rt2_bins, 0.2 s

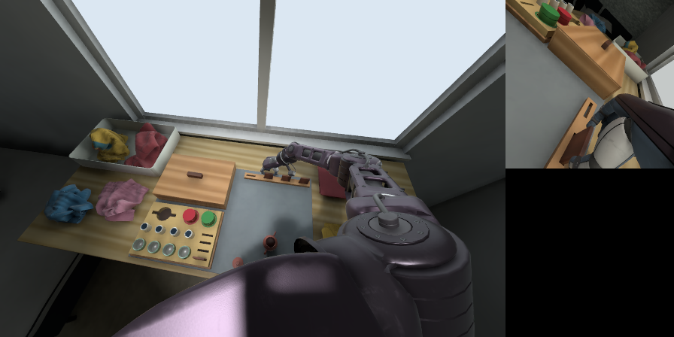R 482 -246 808, 0 0 -100, 50 87 0, 26, tips 13 11 105, 13 63 105, 5 36 60, -9 33 54, -18 33 49. Base. Head -21 57. Camera 116 -27 1511, 50 -19 -84, -35 -94 0

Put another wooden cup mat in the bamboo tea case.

0 128 128 132 128 128 128 220 128 130 127 128 126 127 128 128 127 128 128 127 129 128 127 128 128 128 128 128
